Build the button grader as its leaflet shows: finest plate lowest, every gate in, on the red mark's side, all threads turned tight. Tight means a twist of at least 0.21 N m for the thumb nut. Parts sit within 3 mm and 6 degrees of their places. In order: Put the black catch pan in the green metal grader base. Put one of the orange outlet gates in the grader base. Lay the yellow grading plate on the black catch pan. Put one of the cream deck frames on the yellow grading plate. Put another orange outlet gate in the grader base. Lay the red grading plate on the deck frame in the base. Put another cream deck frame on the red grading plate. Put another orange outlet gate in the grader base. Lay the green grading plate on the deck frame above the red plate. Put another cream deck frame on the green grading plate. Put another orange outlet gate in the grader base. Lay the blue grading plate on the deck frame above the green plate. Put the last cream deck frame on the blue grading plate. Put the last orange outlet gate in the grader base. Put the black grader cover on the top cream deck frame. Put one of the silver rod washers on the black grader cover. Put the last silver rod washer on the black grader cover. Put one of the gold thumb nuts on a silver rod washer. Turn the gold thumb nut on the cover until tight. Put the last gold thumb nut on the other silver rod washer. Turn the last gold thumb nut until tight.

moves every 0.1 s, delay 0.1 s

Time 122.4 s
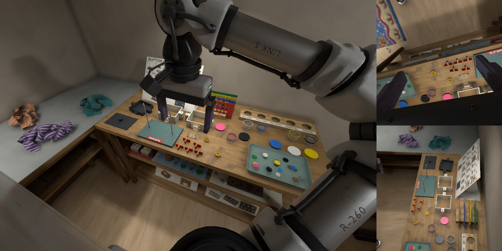C543 R497566320500600500409500541110e576536285 E525543

hold
B502498504
B507494513
B514488525
B522482538
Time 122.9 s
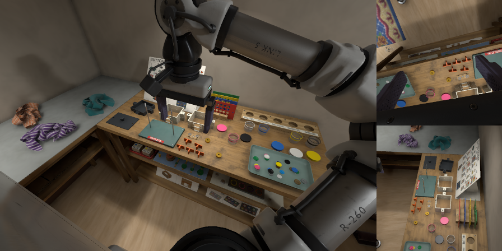C543 R497566320500600500409500541110e576536285 E525543

B529477550
B535473560
B539470568
B542467573
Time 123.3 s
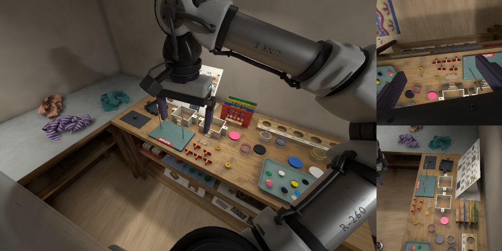C543 R497566320500600500409500541110e576536285 E525543

B543466576
B544466576
B543467574
B541469570
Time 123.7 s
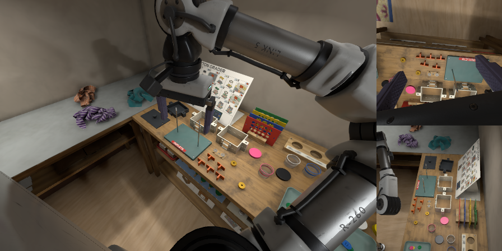C543 R497566320500600500409500541110e576536285 E525543

B536472564
B531476555
B525480544
B518485532
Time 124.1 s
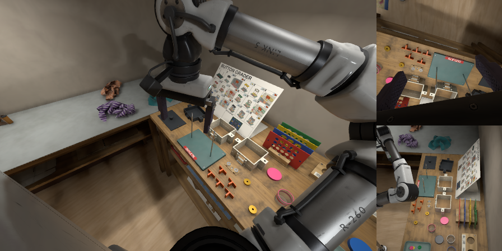C543 R497566320500600500409500541110e575536285 E525543

B511491520
hold
hold
hold
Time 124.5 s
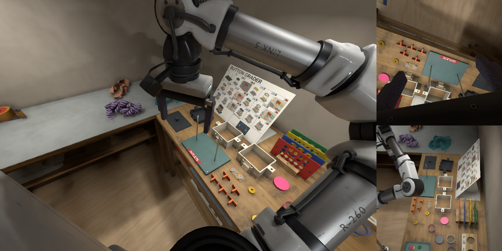C543 R497566320500600500409500541110e576536285 E525543

hold
hold
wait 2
E496501
E478506
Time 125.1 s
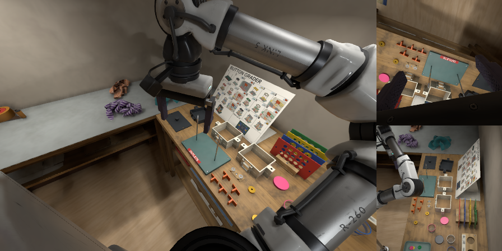C543 R497566320500600500409500541110e576536285 E525543

E455513
E439517
E445516
hold
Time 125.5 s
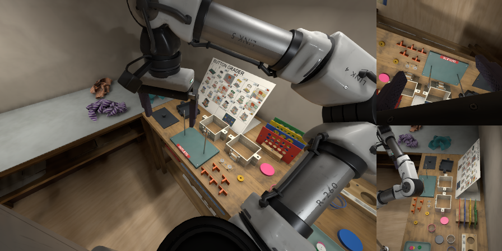C546 R482565319500600500403500525110e565535297 E515546

hold
hold
hold
hold
